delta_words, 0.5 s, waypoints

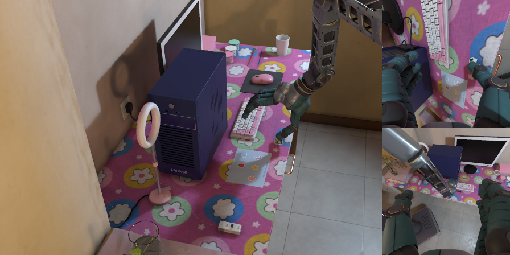R 582 635 1490, -82 57 -1, 5 8 100, 202, tips 0 -119 232, 37 116 235, 0 116 235, -37 116 235. L 243 1172 1544, -55 81 19, 76 58 -30, 148, tips 0 83 234, 37 -93 234, 0 -93 234, -37 -93 234. Camera 2009, -4 61 79, 100 7 0

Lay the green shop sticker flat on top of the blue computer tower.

R right 4 near 2 tipaway 0i500500500 L up 3 away 1 tipaway 1 tipleft 3 close 4t500497499i500500500m500500500r500500500
